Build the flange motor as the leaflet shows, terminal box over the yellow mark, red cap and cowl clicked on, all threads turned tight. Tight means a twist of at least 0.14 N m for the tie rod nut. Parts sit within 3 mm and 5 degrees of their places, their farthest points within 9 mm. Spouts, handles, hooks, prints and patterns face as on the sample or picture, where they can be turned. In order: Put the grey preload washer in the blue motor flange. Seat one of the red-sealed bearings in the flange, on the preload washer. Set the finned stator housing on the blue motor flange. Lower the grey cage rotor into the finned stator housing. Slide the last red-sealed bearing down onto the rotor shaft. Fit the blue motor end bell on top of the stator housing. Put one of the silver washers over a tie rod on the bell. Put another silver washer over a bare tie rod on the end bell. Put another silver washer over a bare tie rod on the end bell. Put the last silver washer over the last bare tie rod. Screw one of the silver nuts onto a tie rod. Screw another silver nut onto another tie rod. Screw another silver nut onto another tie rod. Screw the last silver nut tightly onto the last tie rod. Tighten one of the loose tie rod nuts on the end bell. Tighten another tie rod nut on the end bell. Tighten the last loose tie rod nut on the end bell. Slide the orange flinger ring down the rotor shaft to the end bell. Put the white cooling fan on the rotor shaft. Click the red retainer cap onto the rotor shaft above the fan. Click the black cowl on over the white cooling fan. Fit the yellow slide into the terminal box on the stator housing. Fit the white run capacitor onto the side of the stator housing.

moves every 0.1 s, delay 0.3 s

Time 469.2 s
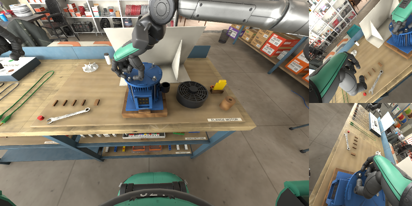C551 R476561324500600500400500507013t517527606i517567608m507543574r490540566l479539559e579521297 L413536306500600501486501401011t517472607i518434608m506457574r490460566l478461559e369532222 E498543

R498500498500463501500t501503499i501497499e468507508
R499500499500484500500t501508497i501492497m500500497r500500497l500501498
Rt500500501i500499500m500500501r499500500l500501500
Ri499503501r500500501l500500501
R500500499500500500500
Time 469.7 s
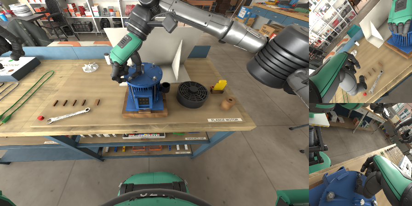C551 R475561323500600499421499439006t518531605i518562606m507543573r490540565l479539559e565529302 L413536306500600501486501401011t517472607i518434608m506457574r490460566l478461559e369532222 E498543

R500500499500493500500
R500500499500484500500t500501500i500499501
R500500499500484500500t500505500i500496501
R500500499500490500500i500495500
R501499500501497500500i501495500
